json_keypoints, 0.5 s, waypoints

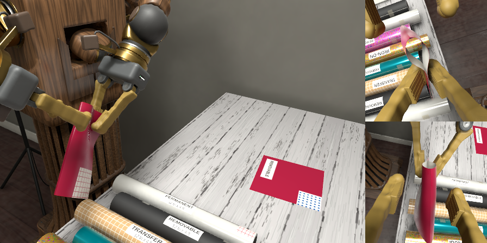R 449 -296 244, 0 71 -71, 100 0 0, 56. L 448 -241 199, 0 -71 -71, -100 0 0, 2. Camera 825 -516 451, -50 72 -48, 81 58 1
{"right": {"points": [448.6, -380.9, 328.5, 410.8, -295.9, 243.8, 486.4, -295.9, 243.8]}, "left": {"points": [448.1, -156.3, 283.8, 437.3, -241.0, 198.8, 458.9, -241.0, 198.8]}}

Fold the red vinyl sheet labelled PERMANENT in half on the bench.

{"right": {"points": [448.2, -390.0, 280.7, 402.9, -305.0, 196.1, 493.2, -304.9, 196.0]}, "left": {"points": [448.2, -156.3, 283.5, 438.1, -240.9, 198.5, 458.2, -240.9, 198.5]}}
